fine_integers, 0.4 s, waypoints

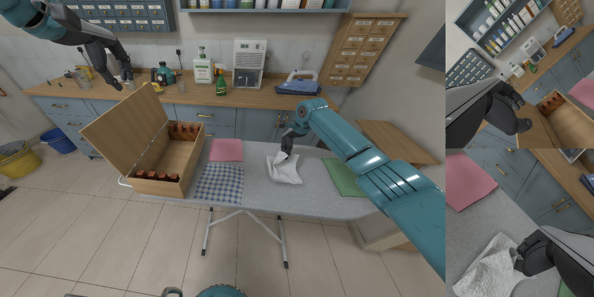R 608 -215 940, -44 0 -90, 90 0 -44, 0, tips 15 40 124, 21 54 125, 4 55 125. L 501 295 1268, 21 0 -98, -98 0 -21, 30, tips 15 -24 124, 21 -69 126, 4 -69 126. Base. Head 6 43. Camera 141 8 1395, 73 7 -68, 10 -99 0
60756,-21472,94010,-19722,-19613,4567,0,1545,3994,12354,2112,5447,12483,356,5478,12459,50050,29548,126819,-21145,21126,-2265,3021,1476,-2425,12447,2128,-6945,12576,374,-6946,12576,0,0,0,1007,7516

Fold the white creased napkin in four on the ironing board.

61996,-21376,92622,-19594,-19455,4813,0,1733,5687,11644,2057,4267,11988,418,5068,12302,50056,29555,126814,-21147,21125,-2265,3047,1493,-2438,12450,2124,-6878,12573,377,-6953,12573,9,-5,0,1003,7517
